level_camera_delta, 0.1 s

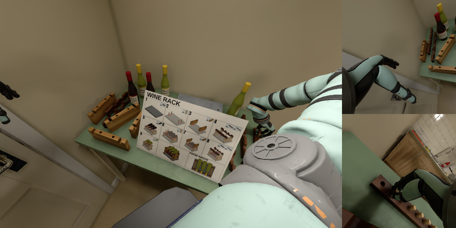R 492 565 375, 0 100 0, 91 0 -42, 6, tips 13 28 105, 21 45 106, 6 48 106. L -393 226 221, 0 100 0, 52 0 -85, 81, tips 13 10 103, 18 -89 104, 3 -90 105. Base. Head -32 46. Camera 605, 2 74 67, 100 -2 0

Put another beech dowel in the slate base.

R500500500500500500494t501510496i498496497m499496497 L500500500500500500500
